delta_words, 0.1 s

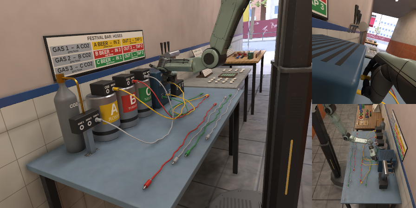R 44 347 1530, -19 88 44, 59 -26 77, 0, tips 14 42 127, 24 68 131, 8 54 76, -14 52 67. Base. Camera 1309, -3 31 95, 100 9 0

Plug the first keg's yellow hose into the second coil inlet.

R left 1 ccw 1t510521489i505479486m500500500r500500500 B500500501
